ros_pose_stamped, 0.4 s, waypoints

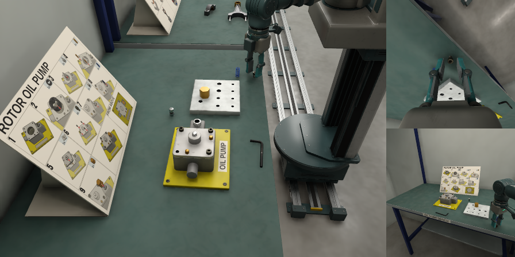R 408 368 891, 0 0 -100, -71 70 0, 28. Base. Camera 504 1326 1477, 10 -74 -67, -99 -10 -3
pose: {position: {x: 0.4084, y: 0.3682, z: 0.8912}, orientation: {x: -0.387, y: 0.922, z: 0.000, w: 0.000}}
gripper: {position: 0.0281}
base: {forward: 0.0000, left: 0.0000, turn_left: 0.000}

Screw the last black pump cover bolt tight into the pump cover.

pose: {position: {x: 0.4082, y: 0.3682, z: 0.8912}, orientation: {x: -0.389, y: 0.921, z: 0.002, w: 0.001}}
gripper: {position: 0.0001}
base: {forward: 0.0000, left: 0.0006, turn_left: 0.000}
